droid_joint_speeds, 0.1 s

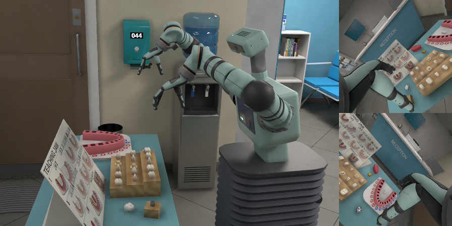R joints 129 74 -76 105 -121 106 -153, 509 -172 387, 0 0 -100, 100 0 0, 61, tips 13 -11 103, 13 89 104, 5 37 63. L joints 121 77 -71 117 123 -106 102, 483 170 343, 0 0 -100, -100 0 0, 81, tips 13 10 103, 18 -89 104, 3 -90 105. Torso joints 183. Base. Camera 716 1410 736, -18 -93 -32, -98 18 3

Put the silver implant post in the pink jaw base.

[-0.05, -0.06, -0.02, -0.10, -0.01, -0.05, -0.03, 0.25, 0.000, 0.000, 0.000, 0.000, 0.000, 0.000, 0.000, 0.000, 0.000, -0.07, -0.05, -0.01, -0.10, -0.06, 0.04, -0.08, 0.00, 0.000, 0.000, 0.000, 0.000, 0.000, 0.000, 0.000, 0.000, 0.000, 0.000, 0.072, 0.010, 0.04]
